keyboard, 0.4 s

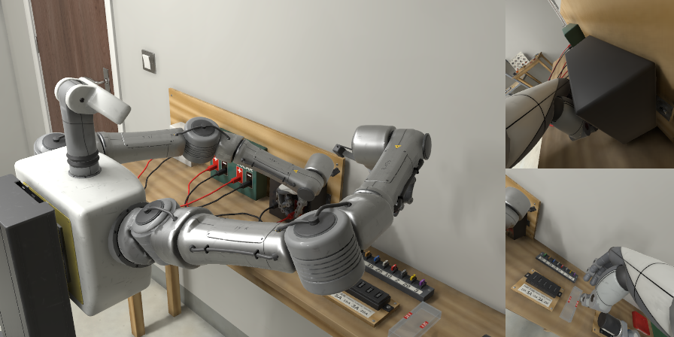R 309 659 1087, 0 100 0, 72 0 69, 25, tips 15 30 134, 26 71 135, 7 71 135, -11 44 71. L 136 930 1519, 3 100 3, 69 0 -72, 10, tips 16 -37 134, 26 -64 135, 6 -64 135, -11 -47 60. Base. Camera 1859, 0 45 89, 100 -1 0

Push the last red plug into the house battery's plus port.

R> a1 s1 L> d10 r1 w9 x10 thumb 6 -21 -19 index -2 11 -7 middle -1 11 -8
